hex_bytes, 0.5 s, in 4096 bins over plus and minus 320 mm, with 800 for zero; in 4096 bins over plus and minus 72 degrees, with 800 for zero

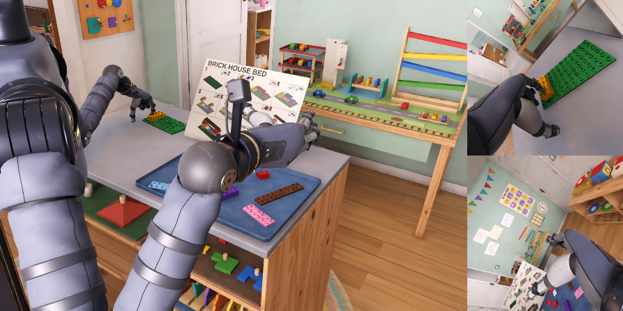R 76 248 620, 0 -3 100, 98 19 1, 96, tips 15 -12 123, 21 106 124, 4 106 125, -13 107 122, -28 104 102. L -350 604 1453, -5 99 11, -68 4 -73, 52, tips 15 -1 124, 14 -93 125, 7 -44 74, -10 -40 66, -21 -39 59. Base. Camera 1421, 1 47 88, 100 -2 0

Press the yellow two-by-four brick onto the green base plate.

8008008028008008000008008008008008008008008008008008008008008008007ED80076780080080075E800800800800800800800800800800800800800800800800800800
